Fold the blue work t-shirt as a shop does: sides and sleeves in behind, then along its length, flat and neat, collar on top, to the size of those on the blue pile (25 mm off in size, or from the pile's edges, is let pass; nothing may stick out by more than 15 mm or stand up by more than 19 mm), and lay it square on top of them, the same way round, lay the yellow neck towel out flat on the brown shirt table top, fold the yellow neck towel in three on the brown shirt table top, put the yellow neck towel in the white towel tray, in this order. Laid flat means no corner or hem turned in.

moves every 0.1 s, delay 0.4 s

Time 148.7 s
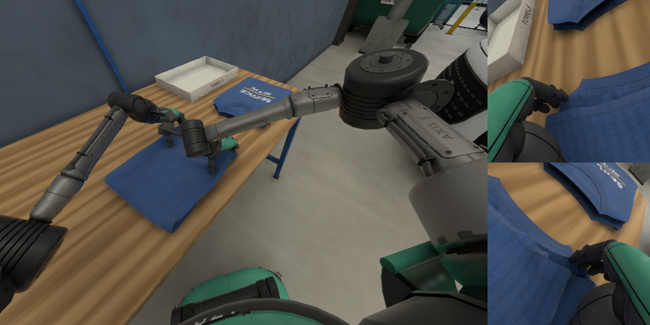C551 R485608339502600505538495592096t515488623i521606624m504607625r488607622l472602604e555532313 L442607366501600504472504404096t515509623i521394624m504394625r487393622l472395602e415575261 E485542

Rt500502500
hold
hold
Lt500499500
hold
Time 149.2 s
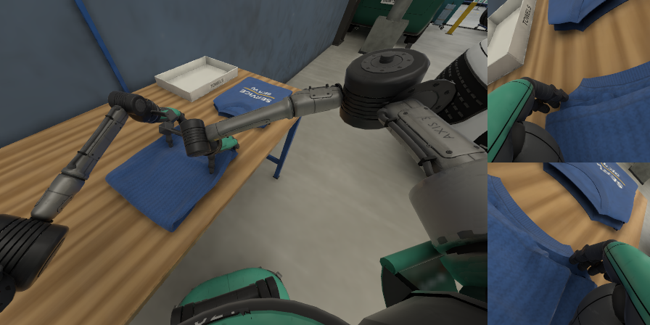C551 R485608339502600505538495592096t515488623i521606624m504607625r488607622l472602604e555532313 L442607366501600504472504404096t516509623i521394624m504394625r487393622l472395602e415575261 E485542

R500500501t499502501
hold
hold
hold
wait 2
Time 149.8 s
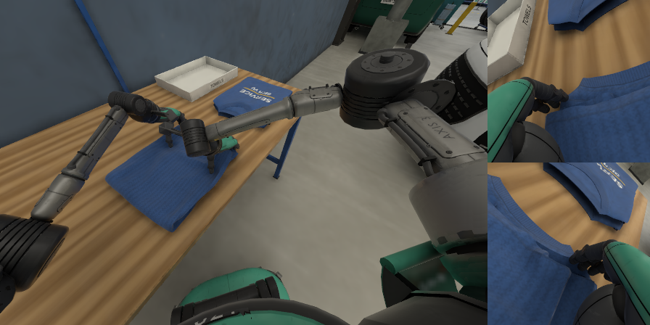C551 R485608339502600505538495592096t515487623i521606624m504607625r488607622l472602604e555532313 L442607366501600504472504404096t516509623i521394624m504394625r487393622l472395602e415575261 E485542

hold
Rt500503501
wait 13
Rt500502500
hold
hold
hold
Rt500503501
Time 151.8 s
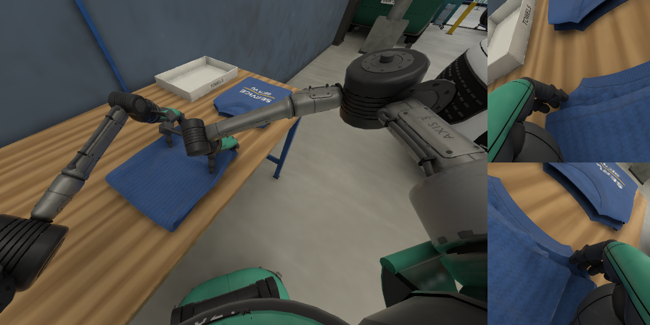C551 R485608339502600505538495592096t515488623i521606624m504607625r488607622l472602604e555532313 L442607366501600504472504404096t516509623i521394624m504394625r487393622l472395602e415575261 E485542

Rt500504501
Lt499498500
Rt500504501
Rt500504501
Rt500504501 Lt500498501
hold
Rt500503500
Lt500499500
Rt500508503i500494502m500498500r500498500l500497502 Lt499492503i500502501m500503500r500502500l500502501
R500497500t500513502i500487502m500492500r500492500l500493504 L500497500t500486502i500507501m500508500r500508500l500506503
R500491500t500517501i500484501m500488500r500488500l500490505 L500491500t500484501i500511501m500513500r500511500l500508504
R500485500t500510500m500488500r500488500l500490504 L500485500t500489499i500513500m500513500r500510499
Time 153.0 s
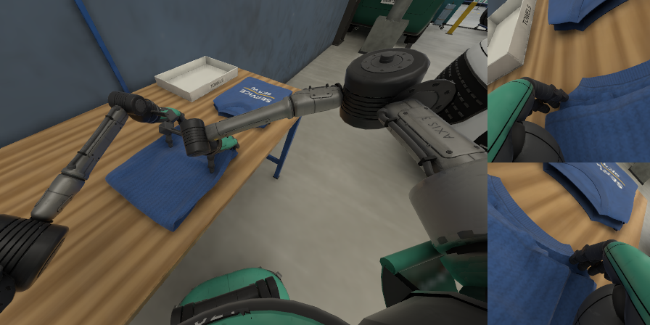C551 R485608339502600505538495592096t515491623i521606624m504607625r488607622l472602603e555532313 L442607366501600504472504404096t515509623i521394624m504394625r487393622l472395602e415575261 E485542

R500480500i500491500m500488500r500488500 L500479500t500493499i500512500m500512500r500511500l501504502
R500476499500499500500t500499498i500495500m500489500r500490500l500496501 L499475499i500510500m500505500r500511500l501507503
R500474498t499500498m500495500r500495500l500497500 L498474498i500505500m500505500r500505500l501509503
R499474496499498500500t499499500i500500499m500499500r500496500l500497500 L498473496499500500500t500493500i500502500m500502500r500505500l500510502
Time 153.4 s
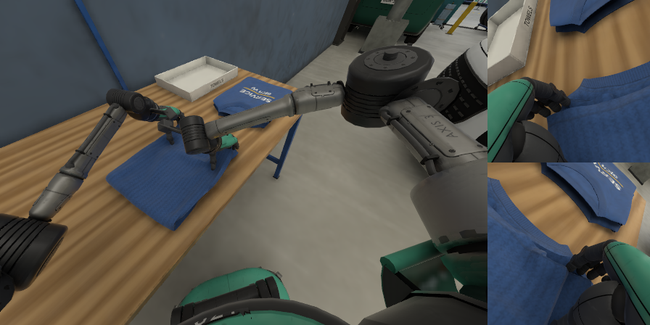C552 R485605339502600505538495592073t515504626i521590625m504595625r488595622l472592608e556530312 L442604366501600504472504404073t515494625i521406625m504406625r488404622l472403606e414574261 E485542

R498474494499497500500t500514500i500491499m500495499r500493500l500493500 L496473494498500501500t501478498i500509500m500506500r500505500l500507501
R497474491499497500500t500500499i500499500m500498500r500499500l501500500 L494475492t500499500i500501500m500501500r500503500l500501500
R495475488498497500500t500501499l500502500 L493475491499500500500t500506500m500501500r500500499l500498500
R494476486498497501500t500498499l500503500 L491476489498500500500r500498500
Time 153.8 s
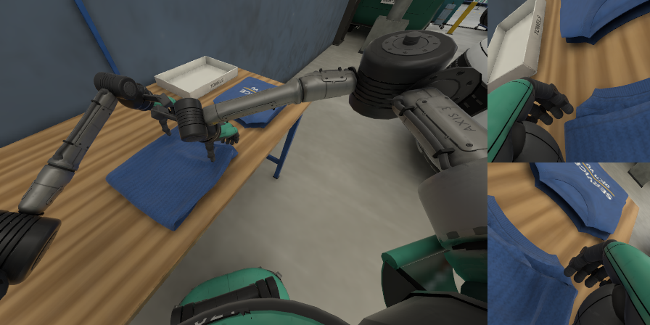C551 R485594338501600504536496593066t515505625i521585625m504586625r488586622l472587609e558525312 L442593365501600504472504404061t515490624i521415625m504413625r488413622l473413609e413571263 E485542

R493477483499497501500t500501500i500502500l500501500 L490476488
R494478483499497500500 L490478487499500501500
R494481483498497500500 L489481487
R495485487 L491485489498500500500
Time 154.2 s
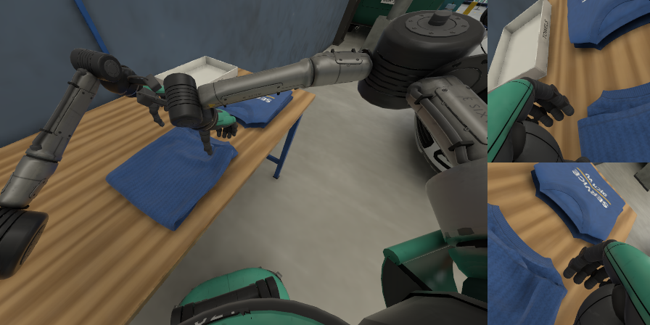C551 R483584334501600502532498595061t515508624i521583625m504584625r488585622l472587609e559520311 L439582361501600502472502404058t515488624i521416625m504415625r488416621l473413609e410568263 E485542

R496490490499499500500 L494489492
R498495494 L497494496
R499498498
hold
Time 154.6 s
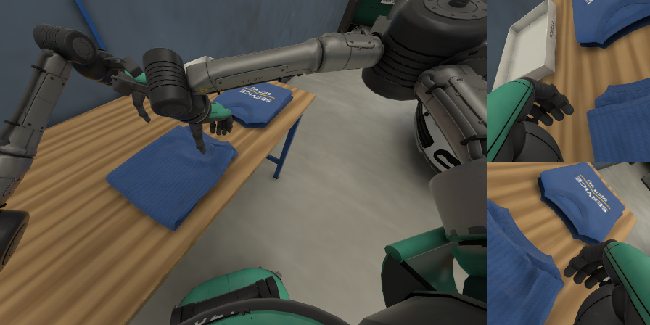C551 R480576327500600501529499596060t515509624i521584625m504584625r488585622l472587609e558517311 L434574356500600500472500404059t515490624i521416625m504415625r488415622l473413609e406565262 E485542

L500500500
R500500499t500503500i500498500m500498500r500498500l500498500 Lt500497500i500502500m500502500r500502500l500502500
R498502496501499500500t500504500m500499500r500495500l500495500 L497501496t500496500i500505500m500505500r500505500l500505500
R495504491t501517498i500491499m500495499 L494503491501500500500
R492506485502499500500t500503500i500497500m500496500e487496499 L491506485502500500500t500492500m500501500
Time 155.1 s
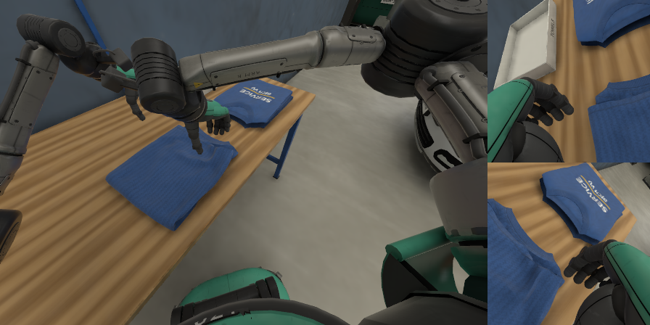C552 R480574325500600500528500596060t515509624i521584625m504584625r488585622l472587609e557516311 L434573355500600500472500404059t515490624i521416625m504415625r488415622l473413609e406565262 E485542

R489508480502499499500t501512499i500493500m500495500e483490497 L487509480502500499500t500499500m500501500e483510477
R487509476503498499500t500494501i500502501m500499501e478488496 L484510476502501499500t500494500i500504500m500502500r500501500
R486510473503498499500e474486494 L483510474503501499500t500502500i500499500m500502500
R486512472503498499500i500503500m500501500e473490494 L484512472503501499500i500499500m500501500
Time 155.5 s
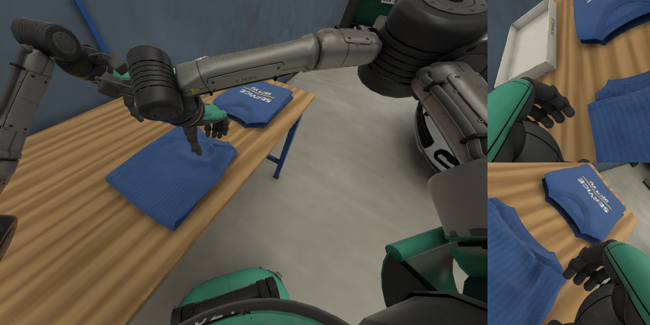C552 R478576322500600502527498596044t515520624i521578625m504580625r488580622l472582609e554515310 L431574351500600501472501404050t515486624i521421625m504419625r488419622l473418609e403567258 E485542

R486512473503498499500 L483512472503500499500
R486512473502498499500 L483512473502500498500
R486512473502498500500 L483512474502501498500
R486512473503499500500 L483512473503501499500
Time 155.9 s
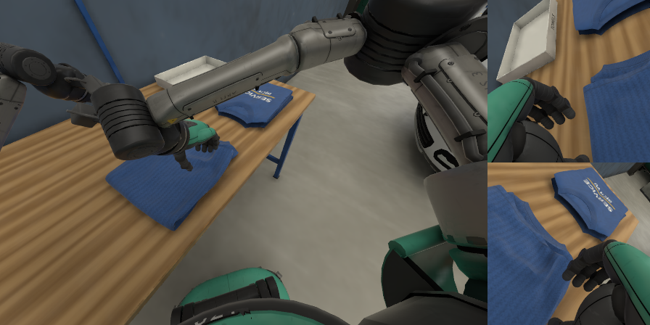C552 R472580311502600506524493597049t515515625i521579626m504579626r488580622l472582609e544510308 L425579341501600506471506405048t515484624i521421625m504421625r488420622l473418609e395571245 E485542

R486512473503499499500e471515494 L482511473503501499500
R486512472503498499500e473527496 L482511473502501499500
R486511473503498499500e475534496 L483512473502501499500
R487511475503498499500e478532495 L484512475502500499500
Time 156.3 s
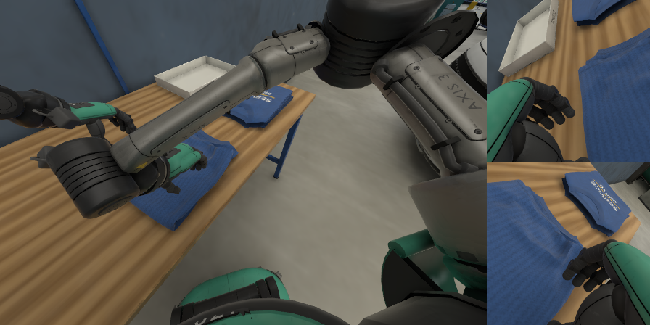C552 R466585300502599511522489597050t515514625i521579625m504579625r488580622l472582609e532512306 L417584329503599510470511405049t515485624i521421625m504421625r488420622l473418609e389574228 E485542

R488509478503498500500e481526493 L486509478502500499500
R491508482 L489507482
R494506488501499500500 L492505487501500500500
R497503494 L496503493
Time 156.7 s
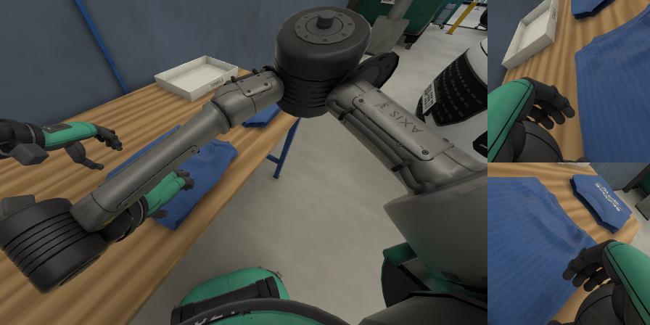C552 R460590289504599515519484597050t515514625i521579625m504579625r488580622l472582609e521525304 L410589318505599514469515406049t515485624i521421625m504421625r488420622l473418609e386572211 E485542

hold
R500500500
L500500500
hold
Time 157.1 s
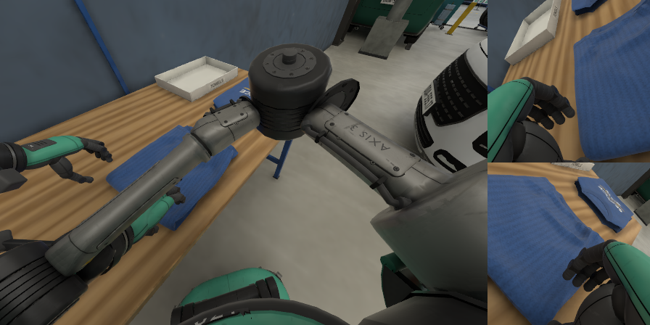C551 R457593283503598517517482597050t515514625i521579625m504579625r488580622l472582609e515529301 L407591313505599516469517406049t515485624i521421625m504421625r488420622l473418609e386571203 E485542

R500502500 L500503500
R499506501500501500500 L501506500500501500500
R498510502 L501510499
R497513503500502500500e498513499 L501513499
R497515502500502500500e498518499 L502515500501501500500
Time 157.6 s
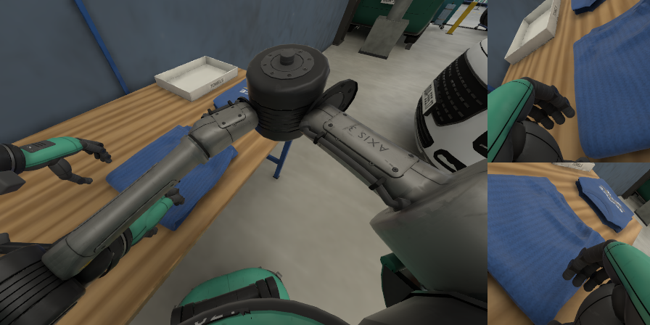C551 R457593283503598517517483597050t515514625i521579625m504579625r488580622l472582609e515530301 L406591313505599516469517406049t515485624i521421625m504421625r488420622l473418609e386571203 E485542

R497517502500502500500e498518498 L502517500
R497518503500502500500e498517498 L502518499500501500500
R497518503500502500500e498517497 L502518499
R497517503500502500500e499517497 L502517499500501500500
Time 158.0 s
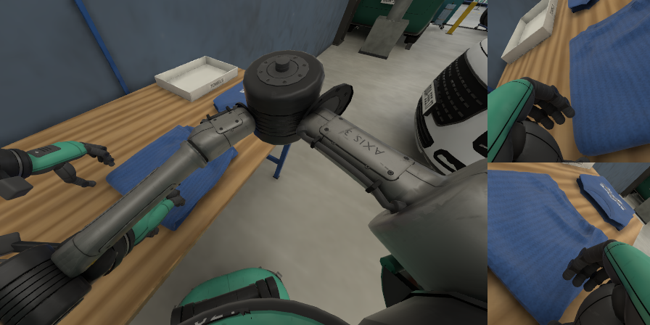C551 R456598284504598517520483597050t515514625i521579625m504579625r488580622l472582609e514534301 L407596313505599516468517407049t515485624i521421625m504421625r488420622l473418609e387573202 E485542

R497515503e499515497 L502514500
R498512502501501500500e500513498 L502512499500501500500
R499508501e500509498 L501509499
R500508501500501500500 L501505500
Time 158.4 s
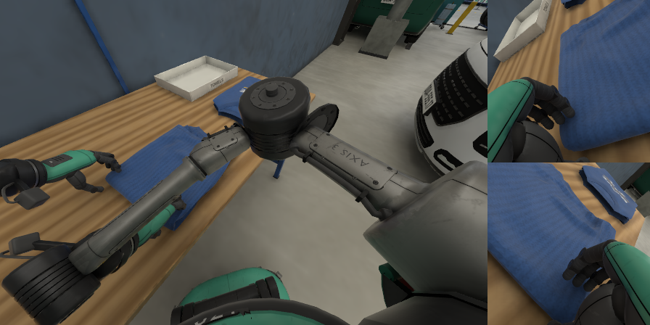C552 R455605285504598517522483596050t515514625i521579625m504579625r488580622l472582609e514541299 L408604312506599516467517407049t515485624i521421625m504421625r488420622l473418609e389575200 E485542

Lt500501500
hold
Rt501497501
Rt502497501 Lt501502501
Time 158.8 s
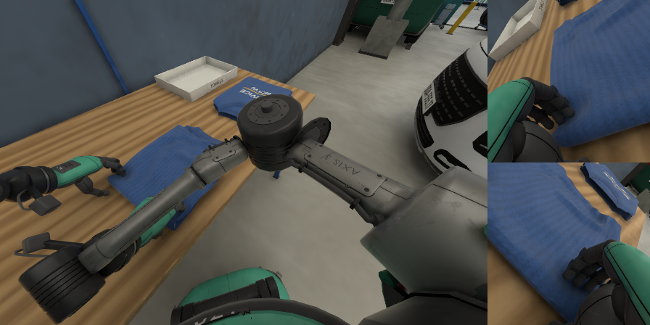C551 R453609286504598517524482596049t514516624i521580625m504580625r488580622l472582609e513545299 L408608313506598517466518408049t515485624i521420625m504421625r488420622l473418609e389576201 E485542

hold
R500506502t502496501m500499500 Lm499500500
R500504502i500499500
Li500501500
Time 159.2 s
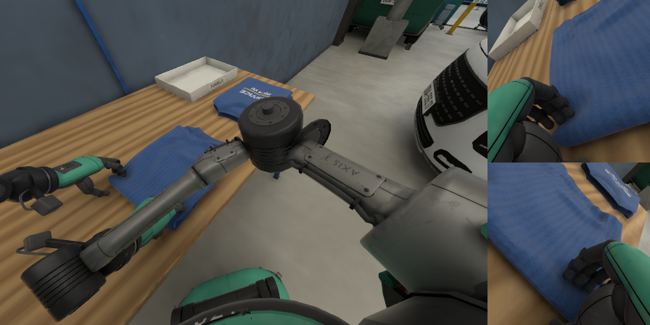C551 R453609286504599516524484596049t514516624i521580625m504580625r488580622l472582609e513545300 L408608313505599516466517408049t514485624i521420625m504421625r488420622l473418609e389576201 E485542

Rt503496500
Rt503496500 Lt501503500m501500500
hold
Rt502499501i500498500m500497500r500498500l500498500 Lt501499500i500503500m500502500r500502500l500501500
R500504502502500499500t501504501i500495500m500495500r500495500l500495500 L500505501t501496500i500505500m500505500r500505500l500504500
R500504503t501504500m500495500l500495500 L500505502501500499500i500505500r500505500l500504500
R501505505503500499500t501505500i500495500m500495500r500495500l500495500e496496499 L500505503502500498500t500495500i500505500m500505500r500505500l500504500
R501505506504501499500i500495500m500495500r500495500l500495500e495495498 L501505503503500498500i500505500m500505500r500505500l500504500
R501505506504501499500i500495500m500494500r500495500l500495500e495497497 L501505504503500499500t500495500i500505500m500505500r500505500l500504500
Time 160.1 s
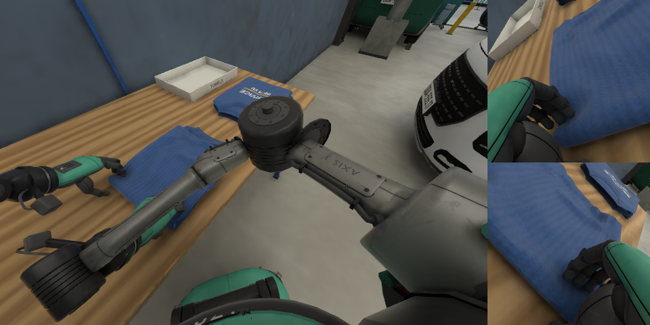C551 R453609286504599516524483596048t514515624i521578625m504578625r488579622l472581609e513545299 L408608313505599516466517408048t515485624i521422625m504422625r488421622l473419609e389576201 E485542

R501505506504500498500t501505500i500495500m500494500r500495500l500495500e495497497 L501506504503500499500i500505500m500505500r500506500l500504500
R501506505505500498500t501505500i500495500m500494500r500495500l500495500e495496497 L501506504504500498500t500495500i500506500m500505500r500505500l500504500
R501506505505500498500t501505500i500495500m500494500r500495500l500495500e493496496 L501506504504500498500i500506500m500505500r500506500l500505500
R501506506505500498500t500505500i500495500m500494499r500495500l500495500e493495495 L501506504504500498500t501495500i500506500m500505500r500506500l500505500
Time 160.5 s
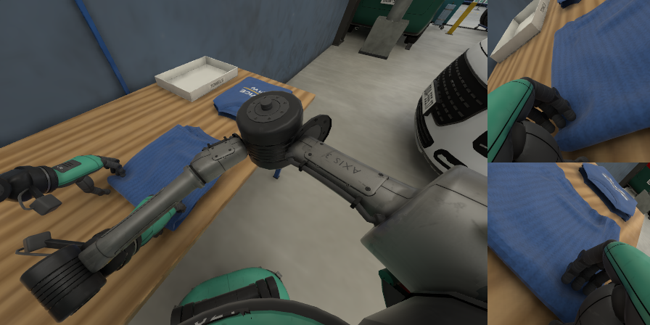C551 R454608287504598519524480595041t514516624i521572625m504572626r488573622l472574609e512543299 L408607314507598519466520408041t514483624i521427626m504428625r488428622l473424609e390577201 E485542

R502506506506500498500t500505500i500494500m500494499r500495500l500495500e492495494 L501506504505500498500t501495500i500506500m500505500r500506500l500505500
R502506505507501498500i500494500m500494500r500495500l500495500e490494493 L501507504506500498500i500506500m500505500r500506500l500505500
R502507505507501497500t500504501i500494500m500495500r500495500l500495500e488494492 L501507503506500497500t500496501i500507500m500505500r500506500l500505500
R501507506507500497500t500503501i500494500m500494500r500495500l500495500e489494492 L501507503506500497500t500496501i500507500m500505500r500506500l500505500
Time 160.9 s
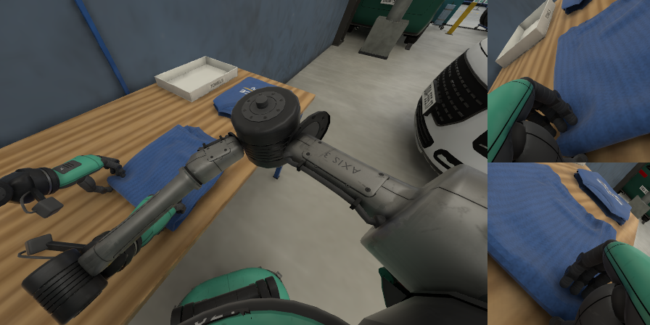C551 R454608288506597524524475594031t515520624i521566626m504566626r488567622l472568609e510540298 L409607315508597524467525409031t514480624i521433626m504434625r488435622l473430609e391578200 E485542

R501507507506500498500t500503501i500493500m500493500r500494500l500495500e492496493 L501507504505500498500t500496501i500508499m500506500r500506500l500505500
R502507507504500498500t500504500i500493499m500494499r500494500l501495500 L501508505503500499500t500495500i500509499m500506500r500506500l500505500
Rt500504500i500492499m500493499r500494500l501495500 L501508505502500499500t500494500i500509499m500506500r500506500l500506500
R501507505t499504500i500493499m500493499r500494500l500495500 L501508504t500494500i500508499m500506500r500506499l500506500
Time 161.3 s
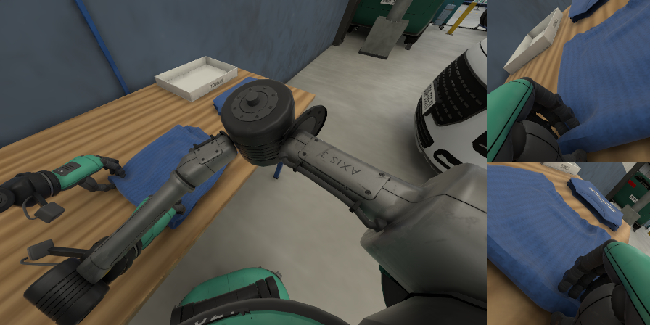C551 R454608289508594532523467591020t515525624i521560626m504561626r488561622l472562609e507537296 L409607316511594531467533412020t515475624i521439626m504439626r488442622l473436609e393580197 E485542

R501506504501500499500t499499500i500493498m500493499r500494499l500495500 Lt500499500i500508498m500507499l500506500
Rt499505499i499494498m500496498r500493499l500494500 Li499504499m500507499l500506500
Rt501522493i498486494m501492496 Lt501489498i499509497m500504498r500501500l500506500
Rt503537485i497479490m501489494r500497500 L500508502t503473491i498517493m501507495
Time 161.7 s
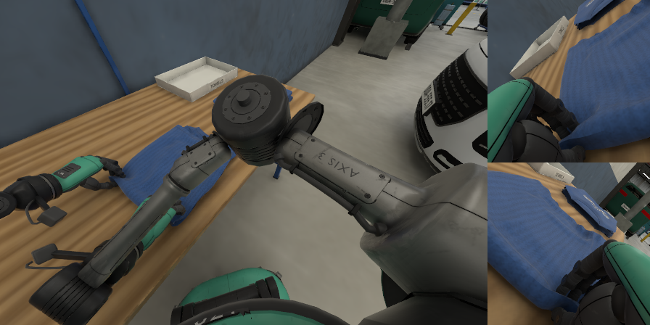C551 R454608290509593537523462590010t516530624i521554626m504555626r488554622l473556609e506537295 L409607317513592536468538413010t514471625i521445627m504445626r488449622l472442609e394581197 E485542

Rt504542479i498475487m501487493 Lt505459481i497525488m501511493
Ri498474487m501487493 Lt507455477i496528486m502514492
R501506501t503539479i496473486m502486493 Lt506456477i494527486
Ri497472486
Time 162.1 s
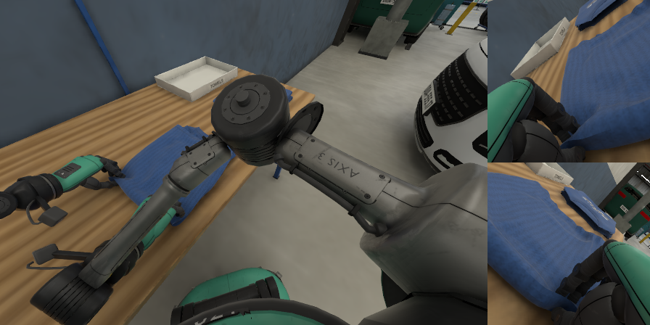C551 R455608291509592538523461589006t517531624i521552626m504553626r487548622l472549609e505537295 L409607317513592536468538413008t514470625i522447626m503448627r488453621l472450610e394581197 E485542

Rt503539479i497471485m502485493 Lt507456476i496529485m504514493
hold
hold
hold
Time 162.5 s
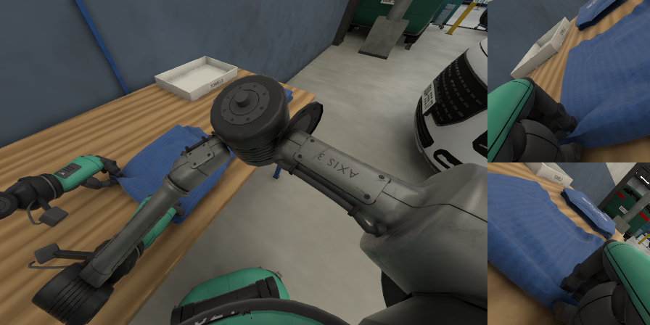C551 R455608291509592538523461589002t519535623i522553626m506552626r487549622l472549609e505537294 L410607317513592537468539414004t514467624i522447626m501449625r487452622l472451610e395581197 E485542

Lm502515492
hold
hold
R501500501498500500500 L501501501497500500500
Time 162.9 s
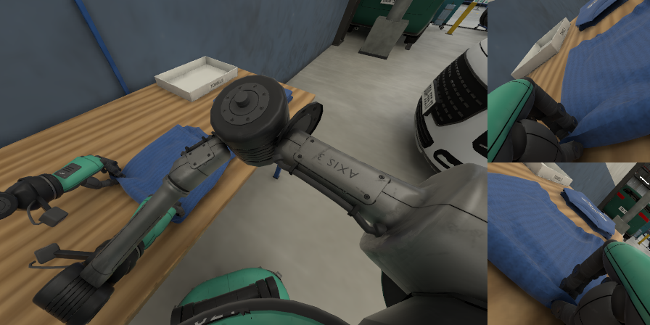C551 R455609291509592538523461589002t519535623i522553626m508551626r487548622l472549609e505536294 L409607317513592537468539414004t514467624i522447626m503448626r487452622l472451610e395581197 E485542

R501494501496500501500 L501494502496500501500
R502486503494500501500 L502486503495501502500
R503478504494500501500 L503477504494501502500
R503472504494501502500 L503470505494500502500
R504469505495501502500m498486492 L504468506495500502500
R505468506496500501500 L505467507496500501500
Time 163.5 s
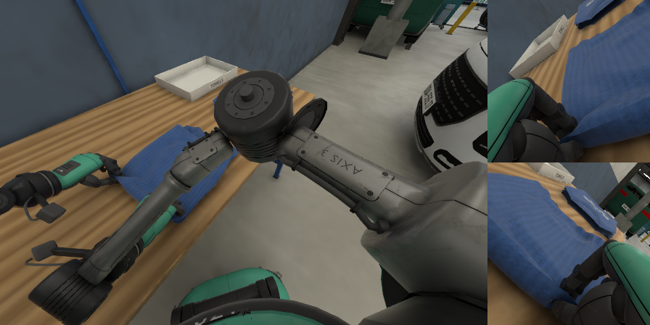C552 R455605291509594534523465591002t519535623i521553626m507551626r487548622l472549609e508534296 L410604317512594532467535412003t514466624i522448626m503448626r487452622l472451610e393580198 E485542

R505468507497500500500 L505468509497500501500
R505468508497500500500t503540478m501486492e514480506 L505468510497500501500
R505468508497500501500e516479506 L506468510497500501500
R505468508497500501500m502486492e515479504 L506468510497500501500
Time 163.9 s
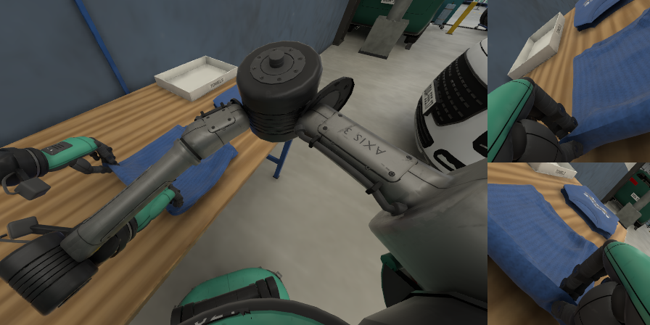C552 R457593293506596527524473593002t518535623i521553626m504550626r487548622l472549609e514527301 L412591320509596525466527410003t514466624i522448626m503448626r487452622l472451610e388575206 E485542

R504468507497500501500e513480502 L506468509498500501500
R504468505500500500500e509476498 L505468508500500500500
R504468505503500499500e507473495 L504469507502500499500e499498512
R503468505504500498500e505472492 L503468506504501498500
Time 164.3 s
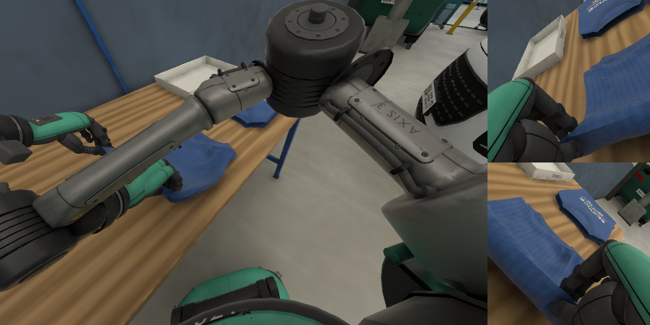C552 R459579296505597522524477594002t519535623i521553626m505550626r487548622l472549609e521518303 L414578324508597521466522409003t514466624i522448626m503448626r487452622l472451610e385571217 E485542

R503468504504501499500t503541478e505473491 L503467506504501498500
R504468504504501499500e507474491 L504468506504500499500
R504468505504501499500e507475490 L504468506504500499500
R503467505504500499500e506475488 L503467506504500499500
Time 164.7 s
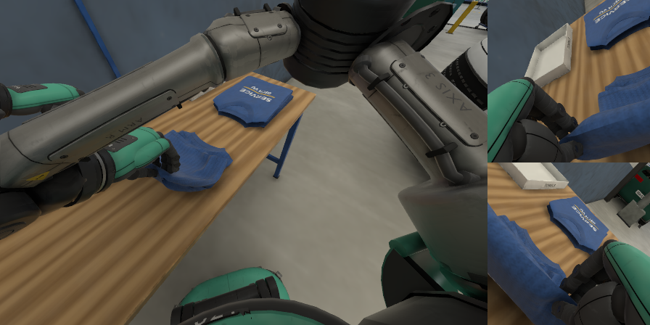C552 R460565299506597525524474594001t519535623i521553626m503550626r487547622l472549609e525507301 L416564327509597523466525409003t514466624i522448626m503448626r487452622l472451610e385568225 E485542

R503468504504500499500e508477489 L503468505504501498500
R503468503504500499500e507478488 L503468505504501498500
R503467504504501499500e507478486 L503467505504500498500
R502467504504501499500e508474481 L504467505504500499500
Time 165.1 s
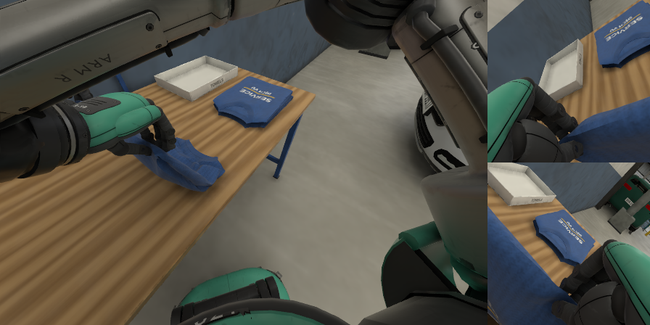C552 R462551301508595530524469592001t519535624i521553626m503550626r487547622l472549609e528496297 L417550330511595529466531411003t514466624i522448626m503448626r487452622l472451610e385565232 E485542

R502468503504500498500e508471477 L503468505504500499500
R502470502504500499500e508473476 L502469504504500499500
R502473502503500499500m503485492e507478479 L502473502504500498500
R502480502503500499500e505487486 L502480502
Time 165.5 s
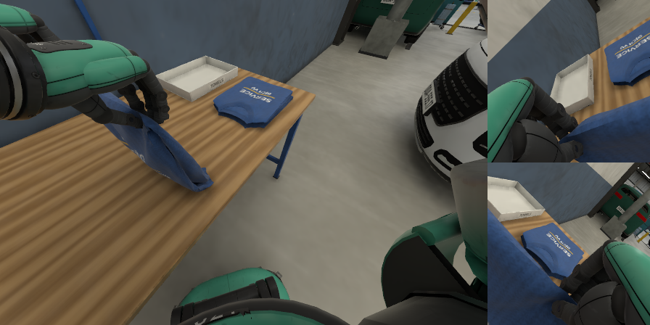C552 R463537303509593536524463590001t519535624i521553626m503550626r487547622l472549609e531486290 L419536332513593534467536413003t514466624i522448626m503448626r487452622l472451610e386560239 E485542

R501484502e504493492 L501484502502500499500
L501492502
R500497500
hold
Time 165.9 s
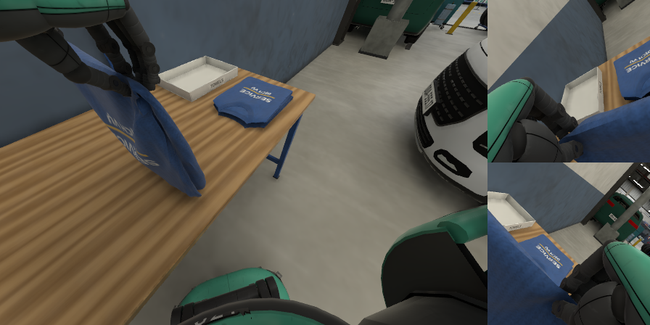C551 R464526305511591540524458588001t519535624i521553626m502550626r487547622l472549609e534477282 L420525334515591539467541415003t514466624i522448626m503448626r487451622l472451610e387556245 E485542

hold
L500500499
hold
hold
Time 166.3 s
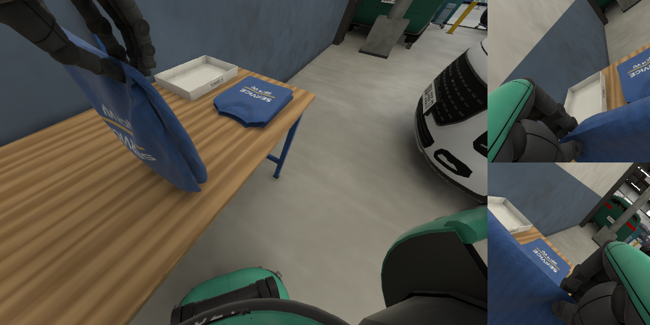C552 R464524305511591541524458587001t519535624i521553626m502549626r487547622l472549609e534476281 L420522334515591539467542415003t514466624i522448626m503448626r487451622l472451610e387555246 E485542

hold
hold
hold
hold
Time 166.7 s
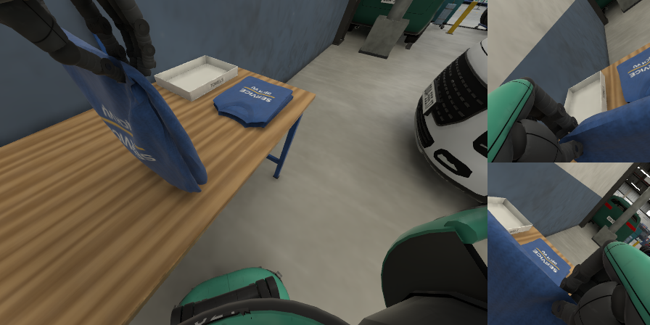C552 R464524305511591541524458587001t519535624i521553626m502549626r487547622l472549609e534476281 L420522334515591539467542415003t514466624i522448626m503448626r487451622l472451610e387555246 E485542

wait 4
R501497500 L500496500
R501493500 L500493500499500501500
R501489500499500501500 L501490500
R501487500498500501500 L501487500499500500500
R501484500 L501484500498500500500
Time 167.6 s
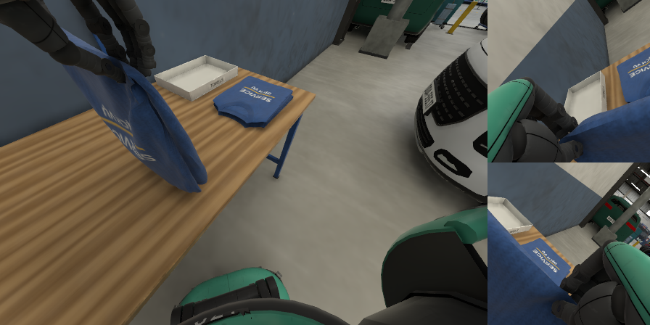C552 R464524305511591541524458587001t519535624i521553626m502549626r487547622l472549609e535476281 L420522334515591539467542415003t514466624i522448626m503448626r487451622l472451610e387554246 E485542

R500483500498500500500 L501483501498500501500
R500484500 L500483501
R501486501499500501500 L500485501499500501500
R501489500499500501500 L501489500
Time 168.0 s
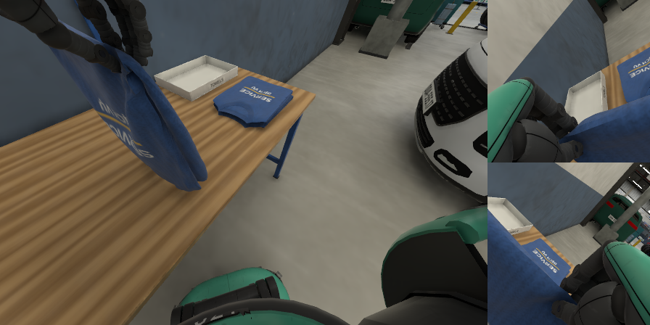C552 R464519305510591539524460588001t519535624i521553626m502549626r487547622l472549609e536475281 L420518334515591538467540415003t514466624i522448626m503448626r487451622l472451610e388550249 E485542

R501491500 L501492500499500500500
L500495500
hold
hold
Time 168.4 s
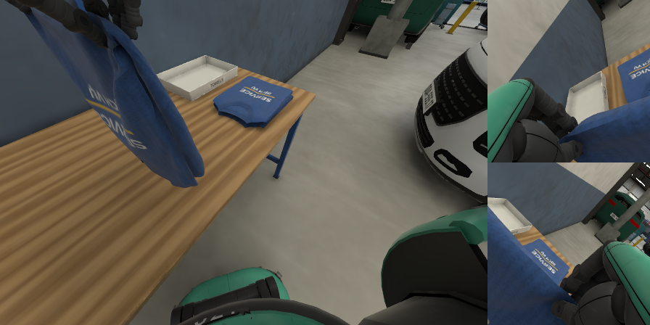C552 R464513305510592537524461589001t519535624i521553626m502549626r487547622l472549609e537474280 L420511334514593535466538414003t514466624i522448626m503448626r487451622l472451610e389545253 E485542

hold
hold
hold
hold
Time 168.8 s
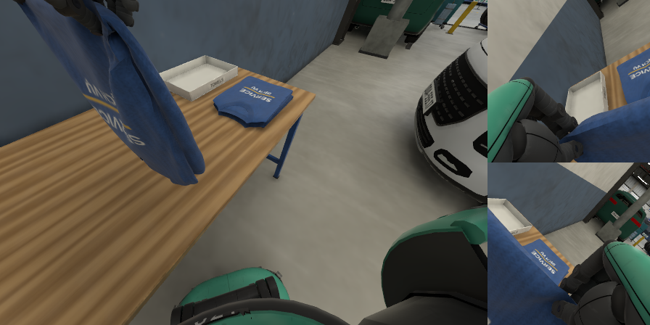C552 R464511305510592537524462589001t519535624i521553626m502549626r487547622l472549609e538474280 L420510334514593535467537413003t514466624i522448626m503448626r487451622l472451610e389544254 E485542

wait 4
R500502500 L500502500
R500506501 L500506500
R500510501 L500510501
R501512501 L500512501
R501515502 L500515502
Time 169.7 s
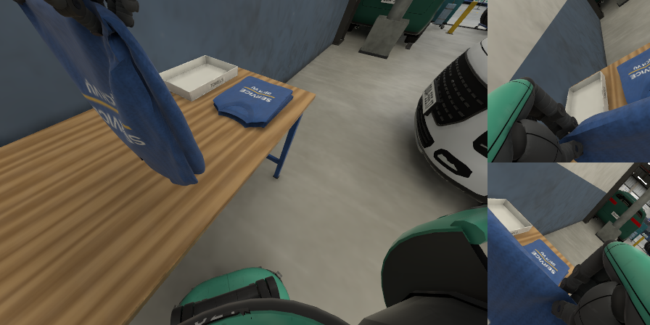C552 R464512305509592537524462589001t519535624i521553626m502549626r487547622l472549609e537474280 L420510334514593535467537413003t514466624i522448626m503448626r487451622l472451610e389544253 E485542

R501516503 L501516502
R500515502 L501516502
R500514501499500500500 L500514501
R500511501 L500510501
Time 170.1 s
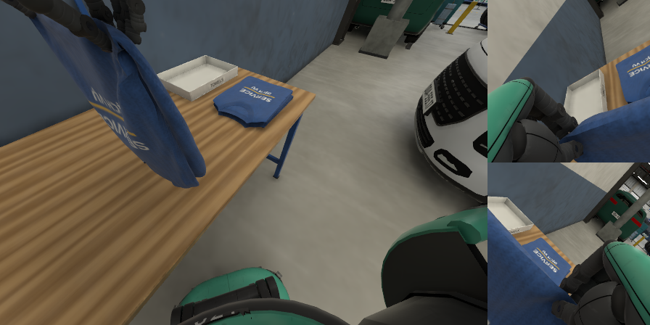C552 R464517306510592537524462589001t519535624i521553626m502549626r487547622l472549609e537475281 L420516335514593535467537414003t514466624i522448626m503448626r487451622l472451610e388548251 E485542

R500507501 L500507501
L500504500
R501501500
hold
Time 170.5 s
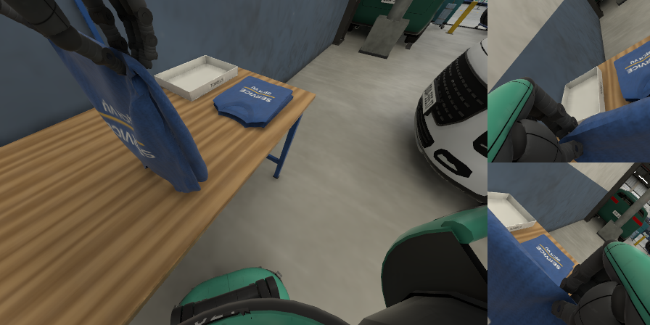C552 R464523307509593536524463590001t519535624i521553626m502549626r487547622l472549609e537477283 L420522336514593535467537413003t514466624i522448626m503448626r487451622l472451610e388552249 E485542

hold
hold
hold
hold
hold
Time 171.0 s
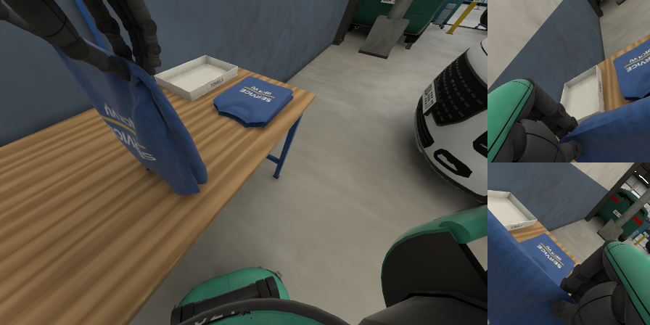C552 R464524307510593536524463590001t519535624i521553626m502549626r487547622l472549609e536477284 L420523336514593535467537413003t514466624i522448626m503448626r487451622l472451610e388552249 E485542

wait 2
B502498500
B507491500
R501499500 B515482500
B523474500
B529467500
B533461500
